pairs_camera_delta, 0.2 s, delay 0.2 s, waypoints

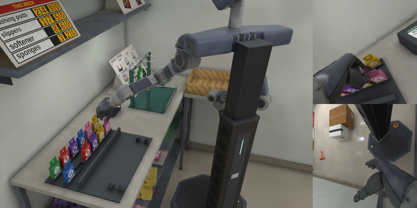R 527 108 1723, 86 25 44, -21 97 -15, 96, tips 15 -12 123, 21 106 124, 4 106 125, -13 107 122, -28 104 102. L -293 84 1462, -13 84 53, 97 21 -9, 7, tips 15 -31 124, 16 -63 125, 6 -44 74, -10 -40 66, -21 -39 59. Base. Camera 944, 1 -86 -51

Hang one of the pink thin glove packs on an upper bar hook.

R: position x=+0 y=+0 z=+0 rotation rx=+0.1 ry=+0.1 rz=+0.1 | L: position x=+0 y=+0 z=+0 rotation rx=+0.0 ry=+0.5 rz=-0.1 grip=-7 thumb thumb_x=+0 thumb_y=-5 thumb_z=+0 index index_x=+0 index_y=+4 index_z=+0 middle middle_x=+0 middle_y=+0 middle_z=+0 ring ring_x=+0 ring_y=+0 ring_z=-1 little little_x=+0 little_y=+0 little_z=+0 | base forward=+0 left=+0 turn_left=+0.0
